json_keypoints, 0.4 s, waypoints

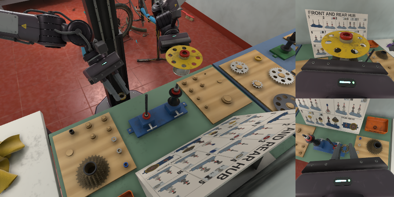R 401 -119 219, 66 22 -72, 31 -95 0, 26. L 397 120 241, 94 -25 -21, -26 -97 0, 24. Base. Camera 746 -216 653, -53 30 -80, 49 87 0
{"right": {"points": [322.1, -144.6, 305.5, 394.0, -97.1, 219.0, 408.3, -140.5, 219.0]}, "left": {"points": [284.1, 149.9, 266.4, 391.8, 98.7, 241.1, 403.0, 140.8, 241.1]}, "base": [0.0, 0.0, 0.000]}

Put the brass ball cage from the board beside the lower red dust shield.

{"right": {"points": [344.3, -72.3, 307.5, 420.0, -36.3, 221.0, 426.7, -56.6, 221.0]}, "left": {"points": [284.7, 150.6, 267.7, 395.0, 110.2, 241.2, 400.3, 129.7, 241.3]}, "base": [-0.2, 0.1, 0.000]}
